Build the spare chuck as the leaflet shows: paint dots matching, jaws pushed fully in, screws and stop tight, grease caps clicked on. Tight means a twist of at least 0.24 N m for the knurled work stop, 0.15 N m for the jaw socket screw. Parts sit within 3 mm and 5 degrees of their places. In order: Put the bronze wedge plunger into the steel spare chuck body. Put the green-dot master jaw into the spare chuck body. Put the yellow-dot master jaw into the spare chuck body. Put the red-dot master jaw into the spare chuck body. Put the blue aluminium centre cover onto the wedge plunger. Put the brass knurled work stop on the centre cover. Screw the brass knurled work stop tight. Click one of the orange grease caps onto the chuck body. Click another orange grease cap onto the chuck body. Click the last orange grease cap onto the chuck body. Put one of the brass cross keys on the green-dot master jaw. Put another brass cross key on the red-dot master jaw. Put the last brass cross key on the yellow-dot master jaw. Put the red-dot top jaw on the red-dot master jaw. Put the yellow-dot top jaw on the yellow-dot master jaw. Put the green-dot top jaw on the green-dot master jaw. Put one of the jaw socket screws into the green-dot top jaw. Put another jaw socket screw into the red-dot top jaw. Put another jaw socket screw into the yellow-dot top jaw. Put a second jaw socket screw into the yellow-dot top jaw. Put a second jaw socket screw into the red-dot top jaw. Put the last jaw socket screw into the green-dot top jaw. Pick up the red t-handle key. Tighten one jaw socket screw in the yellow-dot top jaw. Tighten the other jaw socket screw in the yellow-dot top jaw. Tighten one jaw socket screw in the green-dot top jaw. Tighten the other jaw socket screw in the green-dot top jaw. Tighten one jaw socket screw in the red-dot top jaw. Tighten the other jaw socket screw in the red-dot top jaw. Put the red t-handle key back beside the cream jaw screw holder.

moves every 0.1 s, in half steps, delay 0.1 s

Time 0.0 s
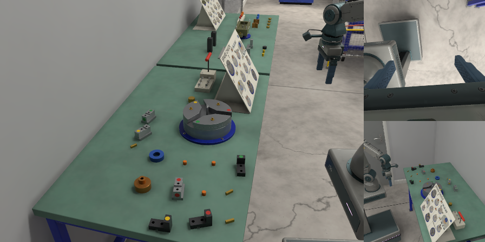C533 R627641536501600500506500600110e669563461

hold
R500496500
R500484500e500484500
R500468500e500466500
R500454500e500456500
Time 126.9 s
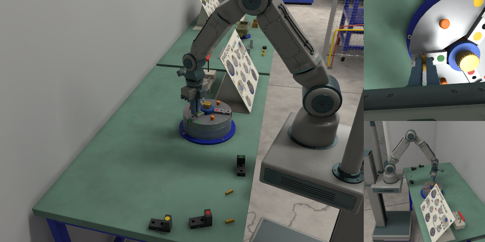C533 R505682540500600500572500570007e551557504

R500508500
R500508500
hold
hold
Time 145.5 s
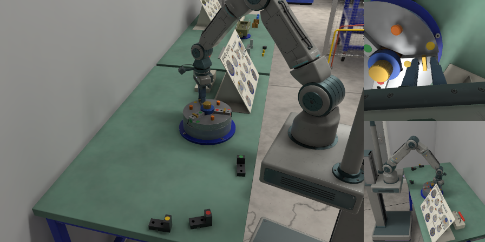C533 R513684571500600500475500597022e561562532

R500482500
R500462494500500500530
R499444481
R497448454
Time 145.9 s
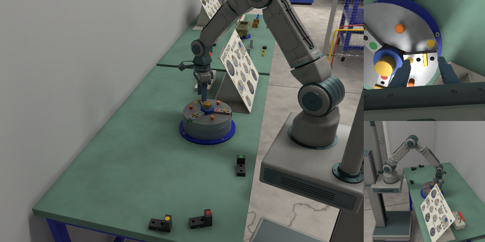C533 R513678570500600500475500597052e562560530

R495468422
R492488401500502500500
R492496395
R494500395
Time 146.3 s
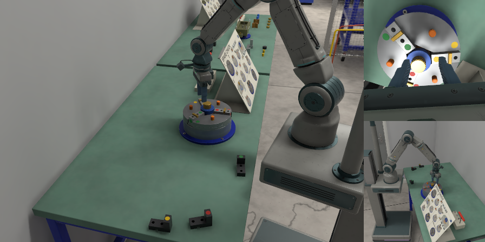C533 R512672553500600500476500597052e566553520

R494504395498502500500
R492510395
R494514395500502500500
R493516397
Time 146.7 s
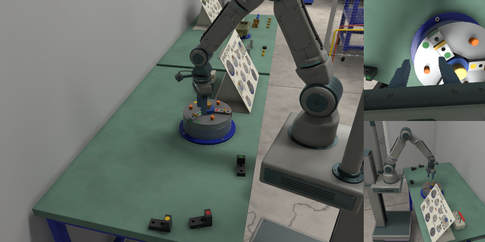C533 R511674530500600500477500597052e566549509

R493518397
R493518397498502500500
R493518397
R493518397
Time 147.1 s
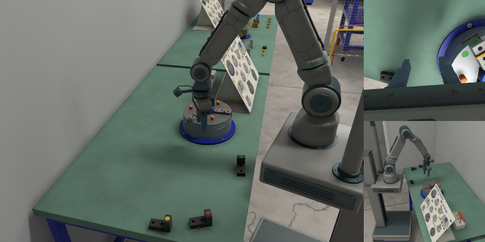C533 R510677507500600500479500598052e564549500

R493520397
R493518397500502500500
R494518395
R494518395
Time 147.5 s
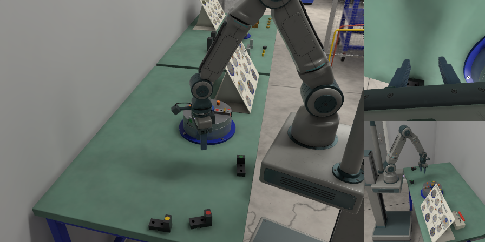C533 R509682481500600500480500598052e558550488

R491518397498502500500
R491518397
R493518397
R493518397500502500500
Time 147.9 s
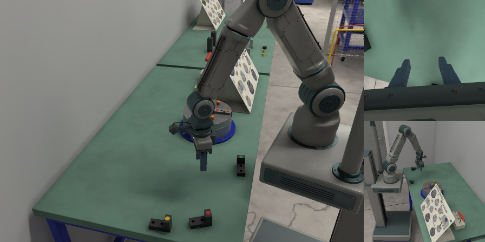C533 R508686461501600500481500598052e554553479

R493518397
R493518397
R493518397
R494518402500502502500
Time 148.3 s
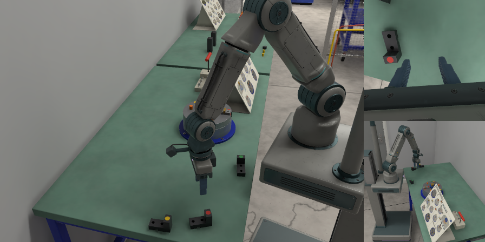C533 R507690436501600500482500598052e550560462

R494520410
R496522433
R498524468
R500520494
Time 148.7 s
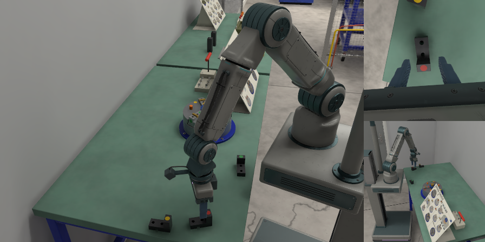C533 R506695422500600500483500598052e548565453

R500510500498500500500
hold
hold
hold
R502512500
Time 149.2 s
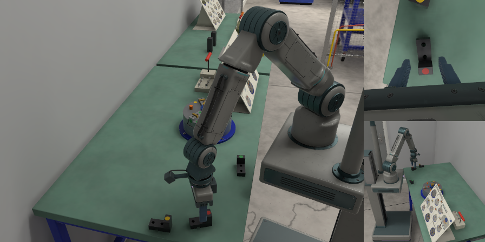C533 R506697421500600500483501598052e547566453

R502528500
R500542502
R500546502
R502540500
